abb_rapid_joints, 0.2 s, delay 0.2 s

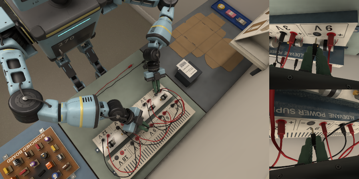R joints 121 18 -112 78 62 -33 51, 704 -21 137, 64 37 -67, -51 86 -1, 10. L joints 113 51 -110 113 32 -42 69, 589 187 79, 68 -28 -67, 39 92 0, 10. Torso joints 415. Base. Camera 721 -186 923, -24 30 -92, 66 74 7
T_ROB_R: MoveAbsJ [121.4,18.1,-111.6,77.7,62.1,-33.2,51.0], vmax, fine, tool0;
T_ROB_R: g_MoveTo 9.8;
T_ROB_L: MoveAbsJ [113.1,50.8,-109.6,112.5,32.4,-41.6,69.4], vmax, fine, tool0;
T_ROB_L: g_MoveTo 9.8;
Set_torso [414.7];
Set_base [0.0,0.0,0.0];

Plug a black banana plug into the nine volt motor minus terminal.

T_ROB_R: MoveAbsJ [118.9,17.9,-111.5,76.8,59.1,-32.2,52.2], vmax, fine, tool0;
T_ROB_R: g_MoveTo 0.0;
T_ROB_L: MoveAbsJ [110.2,50.2,-109.1,111.2,29.5,-40.9,70.5], vmax, fine, tool0;
T_ROB_L: g_MoveTo 0.0;
Set_base [-0.1,0.0,0.0];
